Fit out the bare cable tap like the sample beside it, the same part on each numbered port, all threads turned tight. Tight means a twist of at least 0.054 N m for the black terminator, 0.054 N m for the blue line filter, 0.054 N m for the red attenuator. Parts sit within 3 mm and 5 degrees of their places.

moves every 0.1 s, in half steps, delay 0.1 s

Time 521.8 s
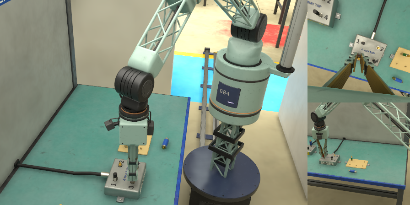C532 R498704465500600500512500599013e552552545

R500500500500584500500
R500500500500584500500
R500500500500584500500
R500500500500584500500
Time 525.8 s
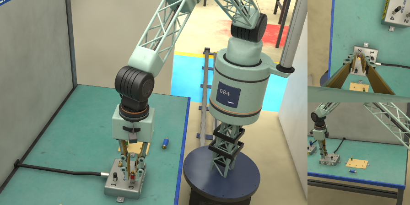C532 R498704465500600500400500497021e552552545

R500500500500416500500
R500500500500416500500
R500502500500416500500
R500500500500416500500
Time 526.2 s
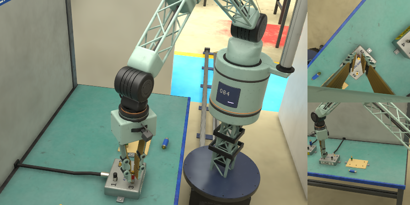C532 R498704465500600500420500440021e552552545

R500498500500416500500
R500500500500416500500
R500500500500416500500
R500500500500416500500
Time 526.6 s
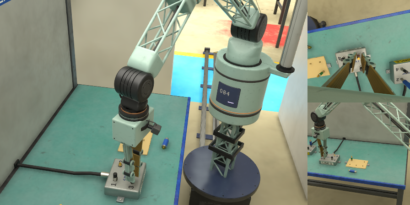C532 R498704465500600500468500405021e552552545

R500500500500416500500
R500500500500416500500
R500500500500416500500
R500500500500416500500
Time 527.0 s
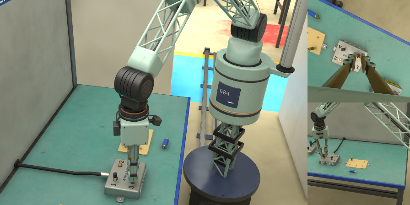C532 R498704465500600500528500404021e552552545

R500500500500416500500
R500500500500426500500
R500500500500458500500
R500500500500486500500
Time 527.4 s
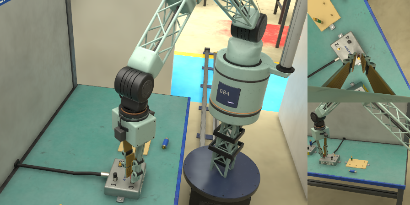C532 R498704465500600501570500429021e552552545

hold
hold
R500500500500516500479
R500500500500534500500
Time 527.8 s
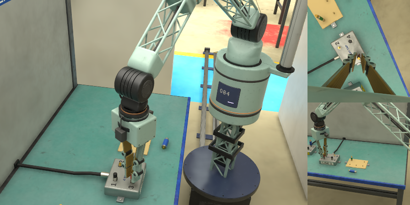C532 R498704465500600501568500427021e552552545

R500500500500558500500
R500500500500574500500
R502500501500584500500
R502500501500584500500
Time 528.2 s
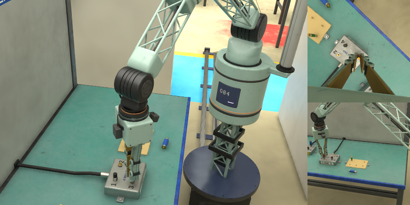C532 R497704465500600500526500403013e552552545

R500500500500584500500
R500500500500584500500
R500500500500584500500
R500500500500584500500
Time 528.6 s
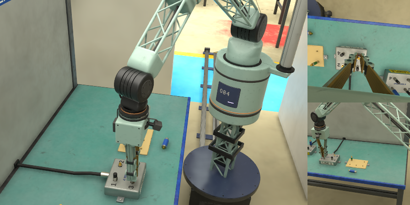C532 R497704465500600500466500406013e552552545

R500500500500584500500
R500500500500584500500
R500500500500584500500
R500500500500584500500
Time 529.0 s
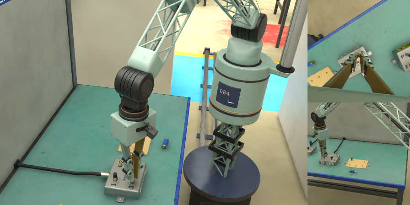C532 R498704465500600500418500442013e552552545

R500500500500584500500
R501500498500584500500
R501500498500584500500
R500500500500584500500
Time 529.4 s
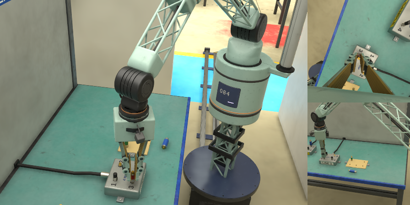C532 R498704465500600500400500500013e552552545

R500500500500584500500
R500500500500584500500
R500500500500584500500
R500500500500584500500
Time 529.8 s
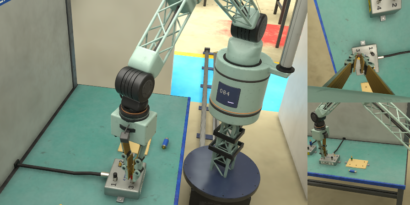C532 R498704465500600500418500557013e552551545

R500500500500584500500
R500500500500584500500
R500500500500584500500
R500500500500584500500
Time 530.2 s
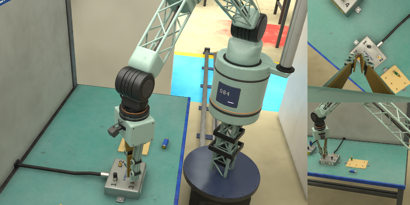C532 R498704465500600500465500594013e552552545

R500500500500584500500
R500500500500584500500
R500500500500584500500
R500500500500584500500
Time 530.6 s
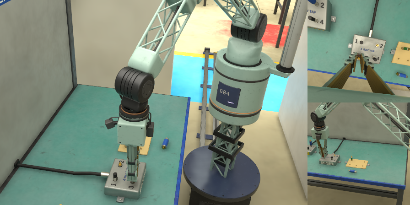C532 R498704465500600500525500597013e552552545

R500500500500586500500
R500500500500586500500
R500500500500584500500
R500500500500584500500
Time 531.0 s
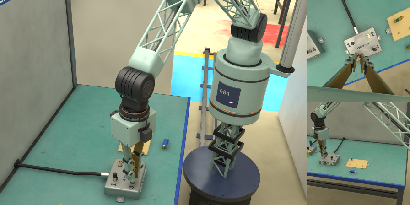C532 R498704465500600500576500565013e552552545

R499500502500584500500
R499500502500584500500
R499500502500584500500
R500500500500584500500
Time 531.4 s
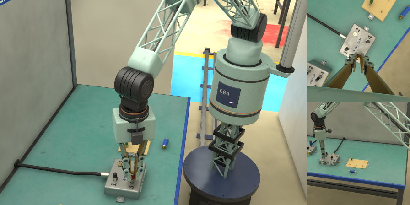C532 R498704465500600500600500509013e552552545

R500500500500584500500
R500500500500574500500
R500500500500544500500
hold
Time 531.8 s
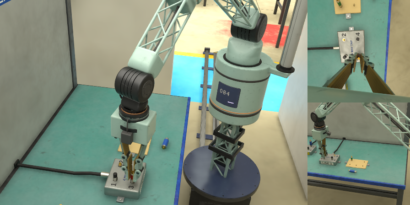C532 R498704465500600500593500463013e552552545

hold
R500500500500484500510
R500500500500466500508
R500500500500442500500
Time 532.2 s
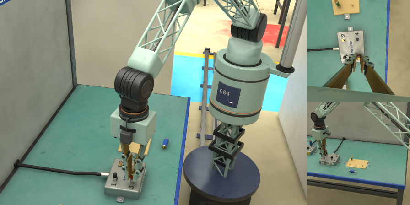C532 R497704465500600500596500471023e552552545

R502500501500426500500
R500500500500418500500
R500500500500416500500
R500500500500414500500
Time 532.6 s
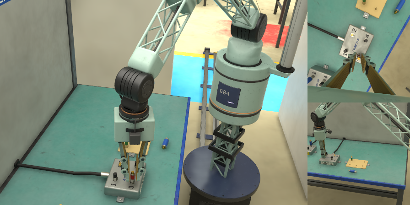C532 R498704465500600500596500527021e552552545

R500500500500416500500
R500500500500416500500
R500500500500416500500
R500500500500416500500
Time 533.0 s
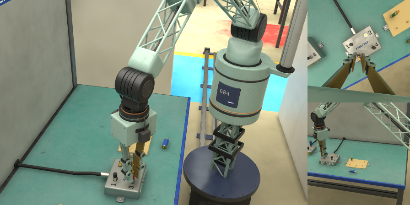C532 R498704465500600500569500572021e552552545

R500498500500416500500
R500500500500416500500
R500500500500416500500
R500500500500416500500
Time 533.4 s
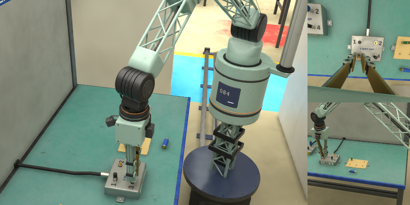C532 R498704465500600500508500600021e552552545

R500500500500416500500
R500500500500416500500
R500500500500416500500
R500500500500416500500
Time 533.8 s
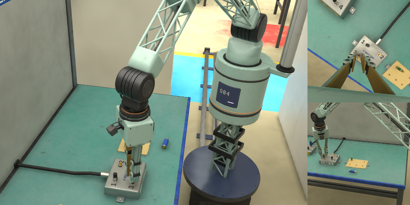C532 R498704465500600500449500586021e552552545

R500500500500416500500
R498500499500416500500
R500500500500416500500
R500500500500416500500
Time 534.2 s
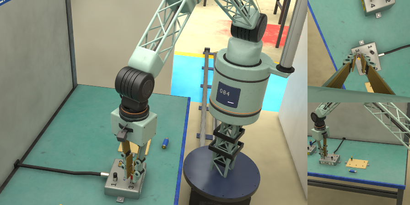C532 R498704465500600500409500542021e552552545

R500500500500416500500
R500500500500416500500
R500500500500416500500
R500500500500416500500
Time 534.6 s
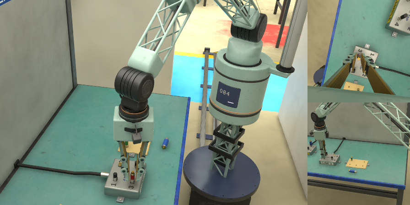C532 R498704465500600500402500482021e552552545

R500500500500416500500
R500500500500416500500
R500500500500416500500
R500500500500416500500
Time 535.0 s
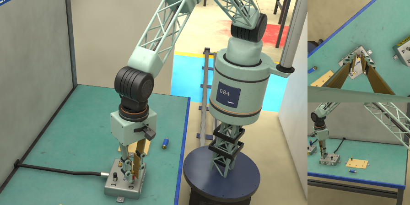C532 R498704465500600500424500435021e552552545

R500500500500416500500
R500500500500416500500
R500500500500416500500
R500500500500416500500
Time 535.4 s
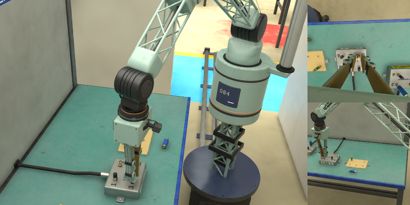C532 R498704465500600500483500401021e552552545

R500500500500416500500
R500500500500416500500
R500500500500416500500
R500500500500416500500
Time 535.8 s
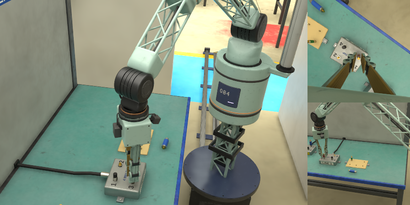C532 R498704465500600501542500409021e552552545

R500500500500426500500
R500500500500456500500
hold
hold
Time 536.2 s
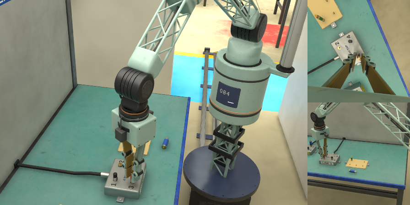C532 R498704465500600501571500430021e552552545

R500500500500518500479
R500500500500534500500
R500500500500556500500
R500500500500574500500
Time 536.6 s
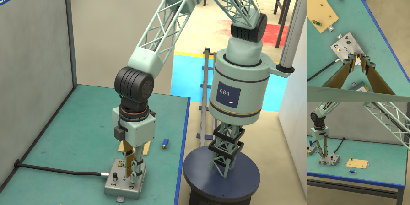C532 R497704465500600501553500415013e552552545

R502500501500584500500
R502500501500584500500
R500500500500584500500
R500500500500584500500
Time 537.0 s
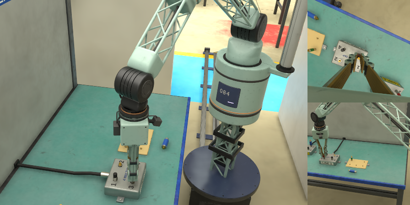C532 R497704465500600500503500400013e552552545

R500500500500584500500
R502500501500584500500
R500500500500584500500
R500500500500584500500
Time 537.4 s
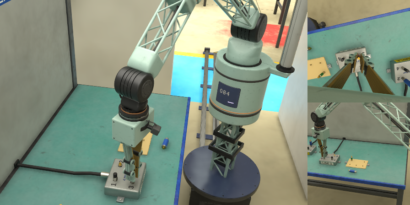C532 R498704465500600500439500421013e552552545

R500500500500584500500
R500500500500584500500
R501500498500584500500
R501500498500584500500
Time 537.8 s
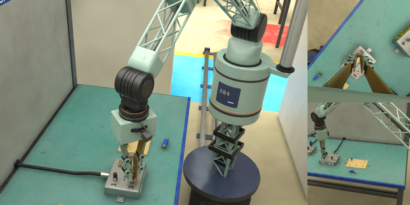C532 R498704465500600500407500462013e552552545

R501500498500584500500
R500500500500584500500
R500500500500584500500
R500500500500584500500
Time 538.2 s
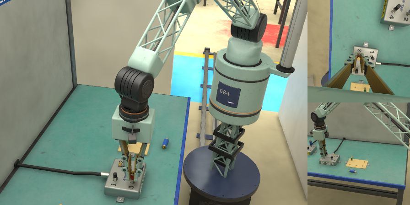C532 R498704465500600500404500530013e552552545

R500500500500584500500
R500500500500584500500
R500500500500584500500
R500500500500584500500
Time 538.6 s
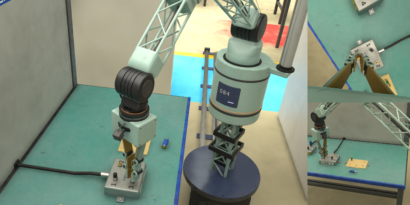C532 R498704465500600500439500579013e552552545

R500500500500584500500
R500500500500584500500
R500500500500584500500
R500500500500584500500
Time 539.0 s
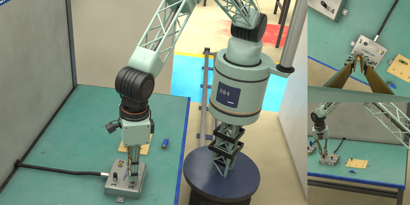C532 R498704465500600500495500600013e552552545

R500500500500584500500
R498500499500584500500
R500500500500584500500
R500500500500584500500
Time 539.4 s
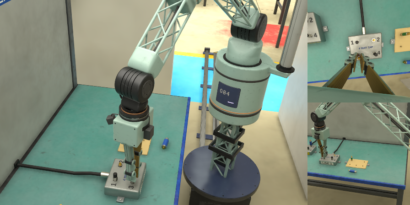C532 R498704465500600500553500585013e552552545

R500500500500584500500
R500500500500584500500
R499500502500584500500
R499500502500584500500
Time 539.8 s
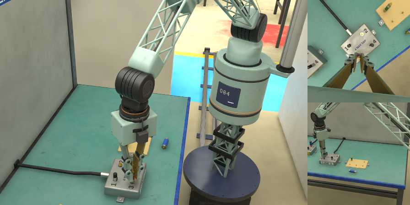C532 R498704465500600500592500539013e552552545

R499500502500584500500
R500500500500584500500
R500500500500584500500
R500500500500574500500
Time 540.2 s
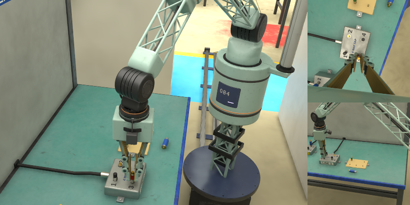C532 R498704465500600500598500479013e552552545

R499500502500544500500
hold
hold
R500500500500484500510
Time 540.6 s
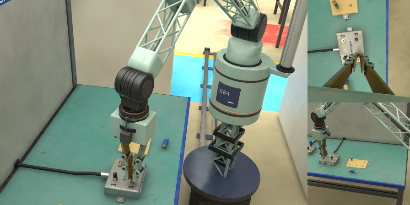C532 R498704465500600500592500461012e552552545

R500500500500466500508
R500500500500442500500
R500500500500426500500
R500500500500416500500
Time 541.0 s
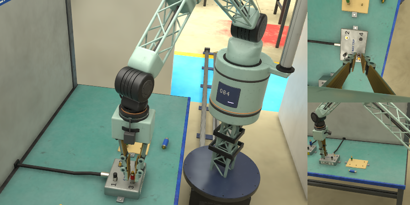C532 R498704465500600500600500497021e552552545

R500500500500416500500
R500500500500416500500
R500500500500416500500
R500500500500416500500
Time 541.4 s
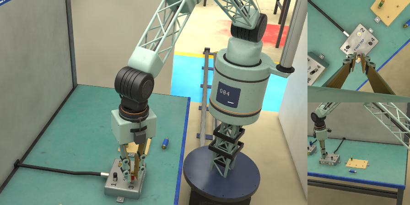C532 R498704465500600500584500554021e552552545

R500500500500416500500
R500500500500416500500
R500500500500416500500
R500500500500416500500
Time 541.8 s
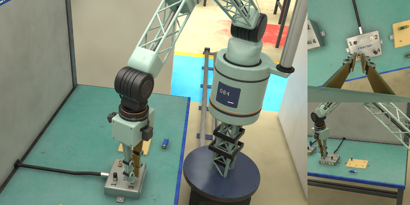C532 R498704465500600500537500593021e552552545

R500500500500416500500
R500500500500416500500
R500500500500416500500
R500500500500416500500
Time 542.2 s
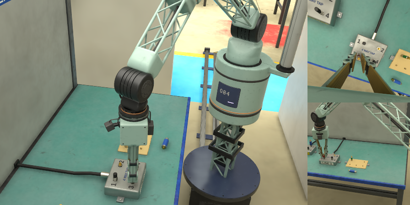C532 R498704465500600500478500597021e552552545

R500500500500416500500
R500500500500416500500
R500500500500416500500
R500500500500416500500
